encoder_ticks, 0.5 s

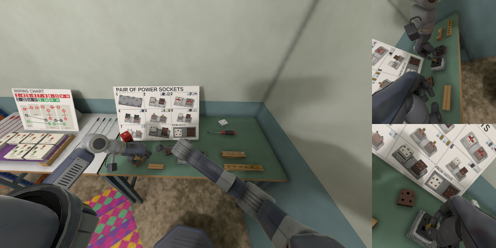R joints -9 41 -56 79 3 -82 57, 489 104 85, -1 0 -100, 99 13 -1, 0, tips 15 36 124, 16 57 126, 6 43 71, -10 41 63, -21 39 57. L joints 95 56 -92 110 79 -70 -40, 384 281 132, 0 0 -100, -64 77 0, 4, tips 17 -33 107, 18 -61 108, 6 -43 74, -10 -40 66, -21 -39 60. Torso joints 629. Base. Camera 114 17 694, 70 12 -70, 17 -99 0
1944,2510,1410,2945,2079,1119,2695,0,15,36,124,16,57,126,6,43,71,-10,41,63,-21,39,57,3134,2679,999,3301,2951,1251,1594,4,17,-33,107,18,-61,108,6,-43,74,-10,-40,66,-21,-39,60,629,0,0,2048

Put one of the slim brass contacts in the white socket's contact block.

1945,2495,1406,2930,2067,1146,2701,0,15,39,123,16,54,124,6,43,71,-10,41,63,-21,39,57,3134,2679,999,3300,2952,1251,1594,4,17,-33,107,18,-61,108,6,-44,74,-10,-40,66,-21,-39,59,629,0,0,2048
